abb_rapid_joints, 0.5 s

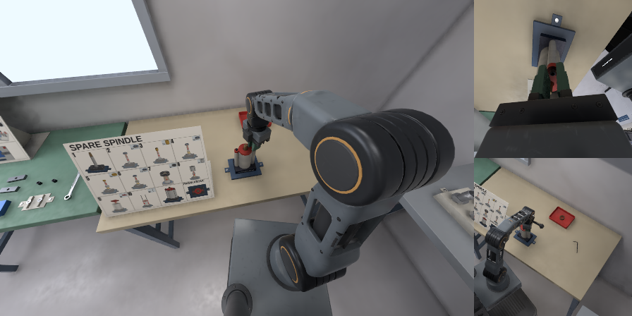R joints -21 9 112 0 60 -109, 424 142 157, -1 0 -100, -77 -64 0, 15. Torso joints 465. Base. Head 5 54. Camera 13 173 633, 58 5 -81, 9 -100 0
MoveAbsJ [-21.2,8.5,111.7,0.1,60.1,-108.6], vmax, fine, tool0;
g_MoveTo 14.7;
Set_torso [464.9];
Set_base [0.0,0.0,0.0];
Set_head [5.2,54.2];

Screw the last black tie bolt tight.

MoveAbsJ [-21.4,8.5,111.7,-0.4,60.1,-165.6], vmax, fine, tool0;
g_MoveTo 0.0;
